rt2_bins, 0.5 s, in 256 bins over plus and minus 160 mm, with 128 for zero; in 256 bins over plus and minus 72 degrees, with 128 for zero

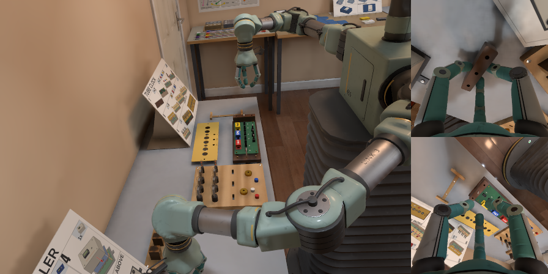R 394 -404 200, 0 0 -100, -17 99 0, 25, tips 0 -20 147, 18 10 146, -18 10 147. L 592 382 27, 0 0 -100, 96 -28 0, 27, tips 0 21 146, 20 -12 146, -18 -9 145. Base. Camera 445 815 732, 11 -83 -54, -99 -5 -11

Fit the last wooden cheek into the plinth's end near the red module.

0 128 128 128 128 128 128 211 128 128 128 128 128 128 128 128 128 123 111 170 128 128 127 233 128 128 128 127 129 128 129 127 128 128 128 128
